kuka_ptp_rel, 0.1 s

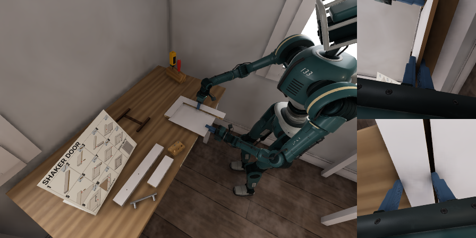R joints 38 24 -47 76 37 -87 60, 519 -197 827, 10 -5 -99, 44 90 0, 57. L joints 21 18 -78 67 77 43 52, 472 -5 810, 87 -50 0, 0 0 -100, 6. Torso joints 490. Base. Camera 637 729 1719, 3 -66 -75, -100 -7 2

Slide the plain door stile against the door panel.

R: GRIP(51.8)
L: PTP_REL {A1 -0.07, A2 -0.41, A3 -0.01, A4 -0.36, A5 -0.07, A6 0.08, A7 -0.08}
L: GRIP(0.0)
